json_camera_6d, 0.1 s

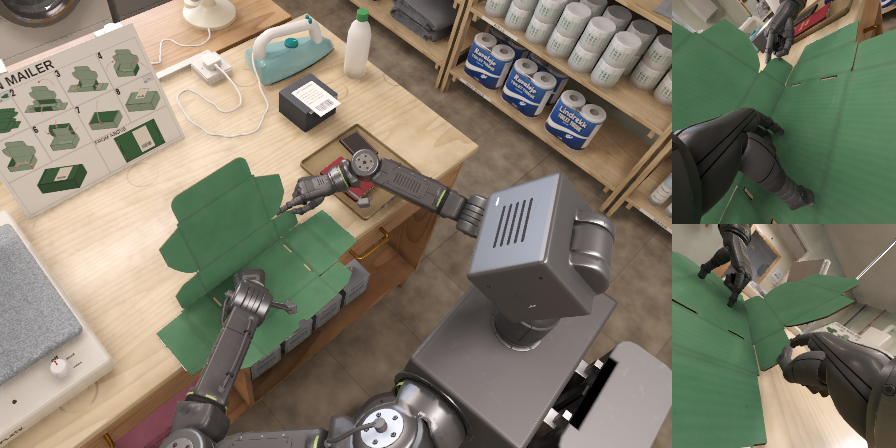R -94 -29 1300, -53 60 60, -79 -8 -61, 0, tips 28 65 80, 23 95 101, 5 34 54, -8 32 50, -18 32 46. L -170 157 1174, -9 54 84, 11 84 -53, 56, tips 14 10 102, 14 -82 106, 5 -37 62, -9 -33 56, -18 -32 50. Base. Camera 1945, 9 -56 -83
{"right": {"position": [-0.094, -0.029, 1.300], "rotation": [0.317, 0.798, -0.513, -0.788, -0.080, -0.611], "gripper": 0.000, "thumb": [0.028, 0.065, 0.080], "index": [0.023, 0.095, 0.101], "middle": [0.005, 0.034, 0.054], "ring": [-0.008, 0.032, 0.050], "little": [-0.018, 0.032, 0.046]}, "left": {"position": [-0.170, 0.157, 1.174], "rotation": [0.990, -0.041, 0.132, 0.105, 0.843, -0.527], "gripper": 0.056, "thumb": [0.014, 0.010, 0.102], "index": [0.014, -0.082, 0.106], "middle": [0.005, -0.037, 0.062], "ring": [-0.009, -0.033, 0.056], "little": [-0.018, -0.032, 0.050]}, "base": [0.000, 0.000, 0.000]}

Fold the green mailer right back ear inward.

{"right": {"position": [-0.058, -0.046, 1.325], "rotation": [0.258, 0.814, -0.521, -0.835, -0.084, -0.544], "gripper": 0.000, "thumb": [0.027, 0.065, 0.080], "index": [0.025, 0.093, 0.102], "middle": [0.005, 0.034, 0.054], "ring": [-0.008, 0.032, 0.049], "little": [-0.018, 0.032, 0.046]}, "left": {"position": [-0.169, 0.163, 1.182], "rotation": [0.991, -0.037, 0.127, 0.101, 0.832, -0.545], "gripper": 0.041, "thumb": [0.013, 0.007, 0.102], "index": [0.017, -0.077, 0.107], "middle": [0.005, -0.037, 0.062], "ring": [-0.008, -0.033, 0.056], "little": [-0.018, -0.032, 0.051]}, "base": [0.000, 0.000, 0.000]}
